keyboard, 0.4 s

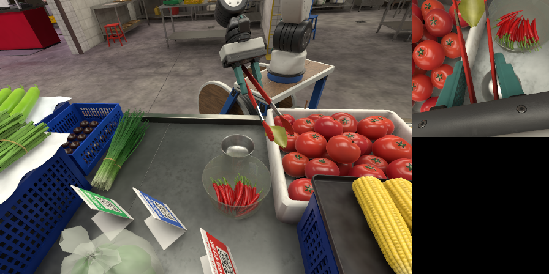R 107 256 500, 21 79 -58, -95 2 -32, 36. Camera 1277, -5 64 76, 100 7 0

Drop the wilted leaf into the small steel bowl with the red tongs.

> a55 f42 w71 i1 q9 j1 x2
